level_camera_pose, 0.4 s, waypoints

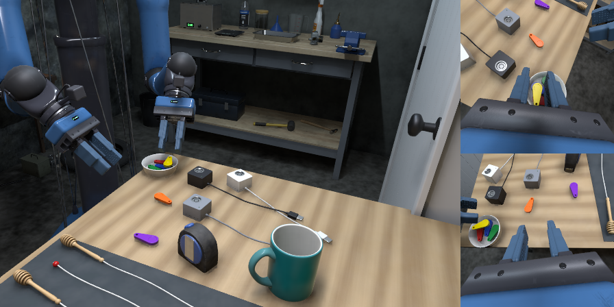R -238 374 685, 73 66 -18, -24 0 -97, 36. L -127 389 803, -5 69 -72, -100 0 7, 29. Camera 462, 2 45 89, 100 -5 0
R441594421573566482476500403036 L468597451495569428400500507029

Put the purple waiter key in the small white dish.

R455595402571563469460500408036 L478592450495569427400500507036
